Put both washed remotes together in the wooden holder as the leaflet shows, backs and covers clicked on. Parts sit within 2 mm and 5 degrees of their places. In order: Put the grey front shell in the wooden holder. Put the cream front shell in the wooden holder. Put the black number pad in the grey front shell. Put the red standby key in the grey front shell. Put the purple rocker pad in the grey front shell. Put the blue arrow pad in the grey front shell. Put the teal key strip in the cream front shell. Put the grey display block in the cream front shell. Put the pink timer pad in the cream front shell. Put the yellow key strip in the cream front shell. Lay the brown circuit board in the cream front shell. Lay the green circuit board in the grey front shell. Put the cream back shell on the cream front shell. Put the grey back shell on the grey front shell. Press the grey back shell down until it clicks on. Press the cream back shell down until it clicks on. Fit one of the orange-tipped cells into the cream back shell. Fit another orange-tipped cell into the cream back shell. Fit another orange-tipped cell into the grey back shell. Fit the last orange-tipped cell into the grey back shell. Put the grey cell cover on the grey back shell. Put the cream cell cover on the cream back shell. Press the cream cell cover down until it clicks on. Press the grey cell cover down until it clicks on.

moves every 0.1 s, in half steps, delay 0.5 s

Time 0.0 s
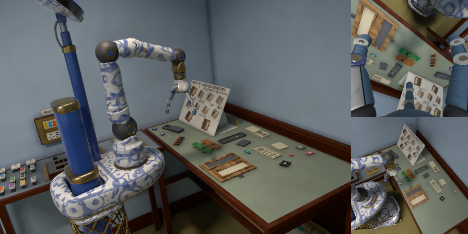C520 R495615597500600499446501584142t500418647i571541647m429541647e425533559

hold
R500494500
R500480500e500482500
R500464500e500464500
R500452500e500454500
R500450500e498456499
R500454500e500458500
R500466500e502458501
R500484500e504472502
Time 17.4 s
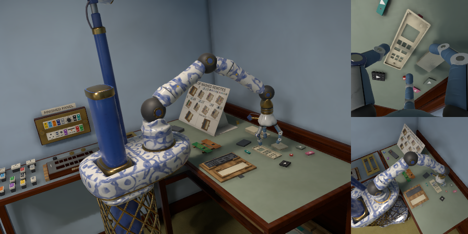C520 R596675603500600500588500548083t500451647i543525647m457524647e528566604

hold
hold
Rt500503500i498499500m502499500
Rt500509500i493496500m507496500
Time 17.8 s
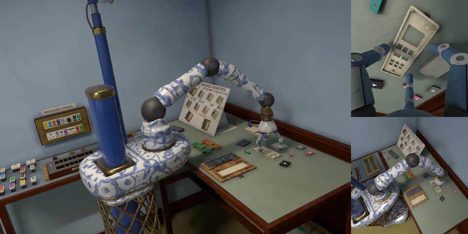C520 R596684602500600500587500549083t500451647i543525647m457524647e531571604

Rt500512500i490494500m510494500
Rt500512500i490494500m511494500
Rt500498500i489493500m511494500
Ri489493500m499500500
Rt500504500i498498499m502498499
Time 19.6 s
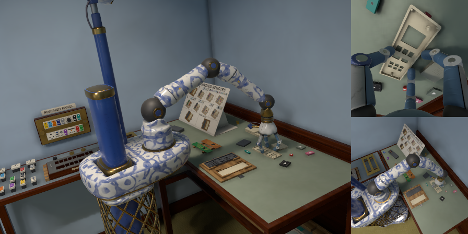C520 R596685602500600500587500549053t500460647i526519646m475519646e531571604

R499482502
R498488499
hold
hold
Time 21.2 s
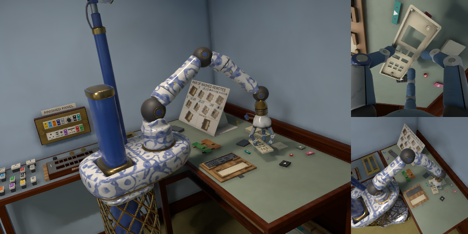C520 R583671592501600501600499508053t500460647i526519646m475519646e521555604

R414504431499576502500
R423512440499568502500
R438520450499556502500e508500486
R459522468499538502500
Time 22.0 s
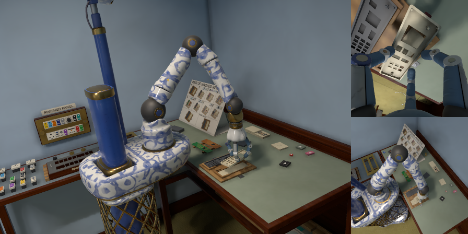C520 R548673564501600501553500415053t500460647i526519646m475519646e513543596

hold
hold
R498504499
R497508497
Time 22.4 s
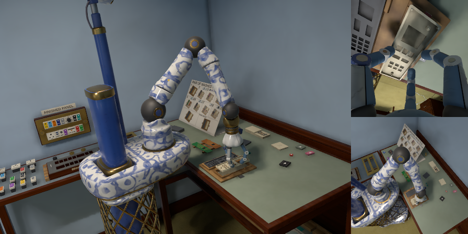C520 R545675562500600500545500411053t500460647i526519646m475519646e515544595

R498510495
R497510497
R497510497
R497508497
R499508497
R498506499
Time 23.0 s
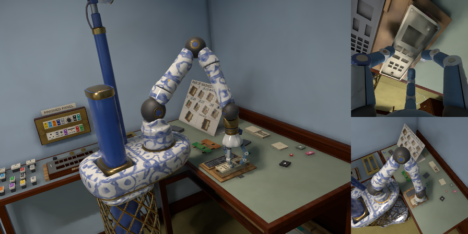C520 R545677561500600500545500411053t500460647i526519646m475519646e516544594

hold
R498502499
hold
R499504497
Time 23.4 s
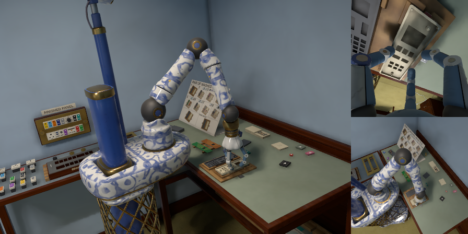C520 R544679560500600500545500411053t500460647i526519646m475519646e518545593

R501504498
R500506500m503495498
Rt500508498i501500500m500496499
Rt500502499i507504501m494500500
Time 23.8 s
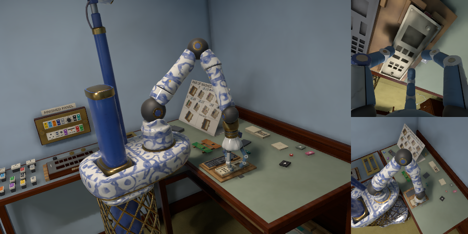C520 R544680560500600500545500411053t500460647i525519646m476519646e518546593

R500500500500500500500t500497500i512507502m489503501
Rt500496500i512507502m488503502
Rt500495500i510506501m490501501
R500500500i508504501m495499500
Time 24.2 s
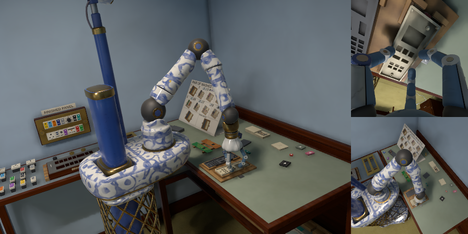C520 R544680561500600500545500411049t500461647i523514644m477520645e519546592

Ri506503501m498499500
Ri501500500
R500494500t500501500i499499500m501499500
R500482500t500505500i493496499m506496499
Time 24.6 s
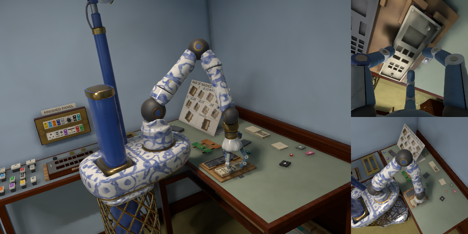C520 R544680560500600501545501411064t500459646i533519646m466523647e519546592

R500472500t500508499i489494498m510494498
R500468500t500499500i499500500m499501500
R500476500
R500488500t500496501i505503501
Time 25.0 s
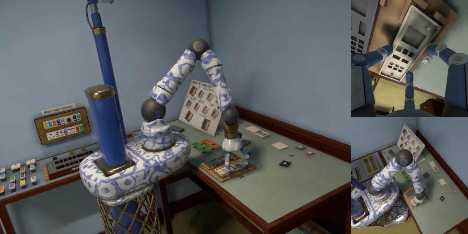C520 R544680560500600500545501411072t500456646i539522647m463522647e518546592

hold
hold
hold
Rt500495500i505503500m495503500
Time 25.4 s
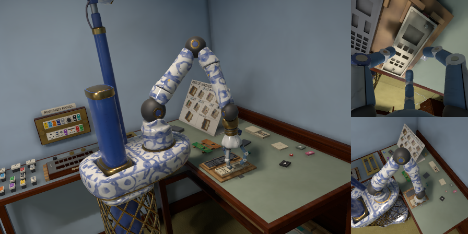C520 R544675560500600500545500411061t500460646i533519646m468519646e514542594

Rt500493500i507504500m493504500
Ri506503500
hold
hold
hold
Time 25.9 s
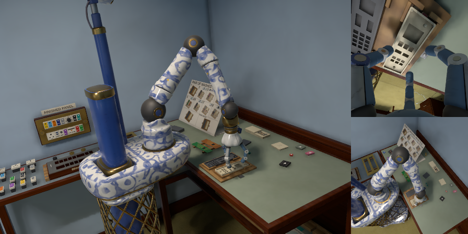C520 R544674560500600500545500411070t500457647i537522647m463522646e514542594

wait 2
R502506501499500502500
R502514501496500505500
R504524502495500507500
R504528502496500505500
R502526501
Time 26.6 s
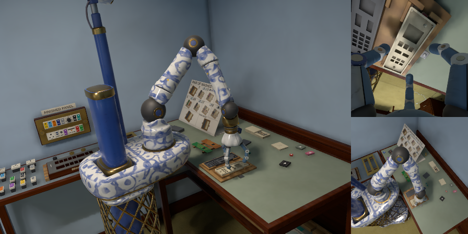C520 R544674560500600500545500411083t500451647i543525647m457525646e514542594

R501518498499500502500
hold
R500502500
hold
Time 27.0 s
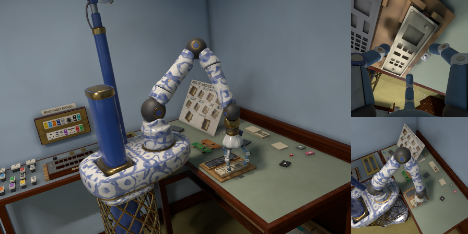C520 R544678561496600498545500411083t500451647i543525647m457525646e518547597

Rt500506500i495497500m505497500
Rt500511500i490494500m510494500
Rt500501500i490494500m510494500
Rt500498499i490494500m510494500
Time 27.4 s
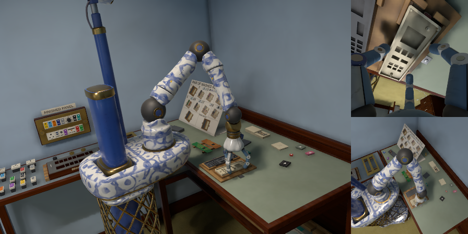C520 R544681560495600497545500411083t500451647i543525647m457525646e519549597

Ri490494500m510494500
Rt500503500i499499500m501499500
Rt500508500i497498499m503498499
Rt500509499i497498498
Rt500509499i494496498m505496498
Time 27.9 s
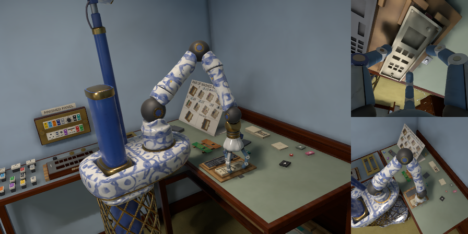C520 R544681561495600497545500411069t500453647i535521647m465520646e519549597

Rt500509499i494495498m506495498
Rt500507499i494495498m506495498
R499500502m505495498
hold
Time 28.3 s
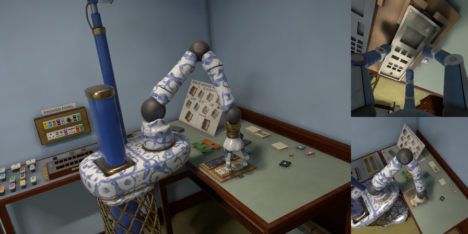C520 R544681560495600497545500411061t500454647i530519646m470518646e519549597

R499498502
hold
R500496500
R500492500
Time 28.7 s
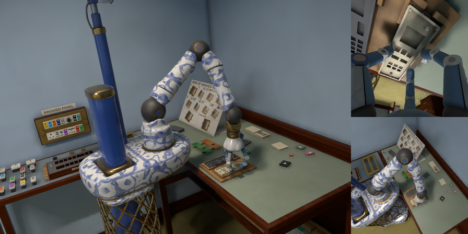C520 R544681560495600497545500411053t500458646i525518645m475518645e519549597

R500486500
R500482500
R500482500
R500486500
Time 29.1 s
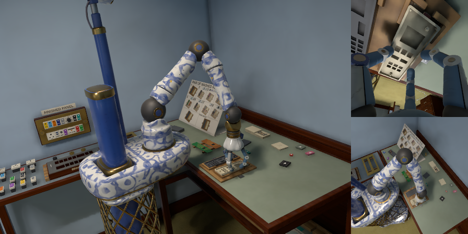C520 R544680560495600497545500411052t500458646i525518645m475517645e519548597

R500492500
hold
hold
R501494498503500497500
